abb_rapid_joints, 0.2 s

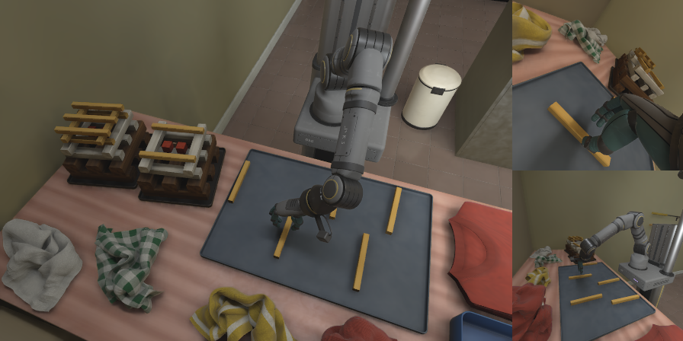R joints -21 38 -15 86 -30 67 115, 527 -23 53, 0 0 -100, -2 -100 0, 27, tips 13 19 105, 18 59 106, 3 59 105. Torso joints 536. Base. Camera 904 56 790, -56 -23 -80, -34 94 -3
MoveAbsJ [-21.1,38.4,-14.7,86.1,-30.0,66.6,114.7], vmax, fine, tool0;
g_MoveTo 27.3;
Set_thumb [12.6,19.4,104.5];
Set_index [17.9,59.3,105.6];
Set_middle [3.4,59.2,105.5];
Set_torso [536.0];
Set_base [0.0,0.0,0.0];

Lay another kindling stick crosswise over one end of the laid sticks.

MoveAbsJ [-21.1,40.5,-14.8,86.2,-29.9,64.9,116.1], vmax, fine, tool0;
g_MoveTo 27.5;
Set_thumb [12.8,19.6,104.5];
Set_index [17.8,59.2,105.6];
Set_middle [3.4,59.2,105.4];
Set_base [-0.1,-0.1,0.0];
